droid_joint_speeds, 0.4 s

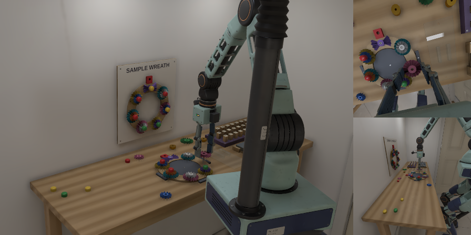R joints 8 32 10 114 -9 36 -13, 473 2 847, -1 0 -100, 36 -93 0, 54. Torso joints 328. Base. Camera -780 593 1490, 88 -33 -35, -33 -94 5

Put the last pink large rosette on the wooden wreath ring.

[0.00, 0.02, -0.01, 0.00, -0.01, -0.02, 0.00, 0.64, 0.000, 0.000, 0.000, 0.000]
